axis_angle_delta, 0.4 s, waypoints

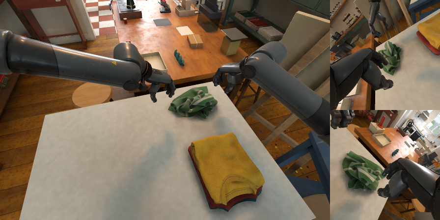R 614 -249 894, -2 -1 -100, 88 48 -2, 40, tips 17 19 124, 26 76 125, 6 76 125, -15 76 121. L 551 11 902, -1 0 -100, -50 86 1, 50, tips 17 -13 124, 27 -80 124, 6 -80 124, -16 -80 121. Base. Head 0 52. Camera 126 0 1354, 62 0 -79, 0 -100 0

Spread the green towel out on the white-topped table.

right position: 7.8 0.7 -2.1; rotation: 0.06 -0.05 -1.00 2.3; gripper: 4.1; thumb: 0.0 -0.1 0.0; index: 0.0 0.0 -0.1; middle: 0.0 0.0 0.0; ring: 0.0 0.0 0.0
left position: 0.0 0.0 0.0; rotation: -0.52 -0.83 -0.18 0.1; thumb: 0.0 0.0 0.0; index: 0.0 -0.1 0.1; middle: 0.0 0.0 0.0; ring: 0.0 0.0 0.0
base: 0.0 0.0 0.0
head: 0.1 0.0
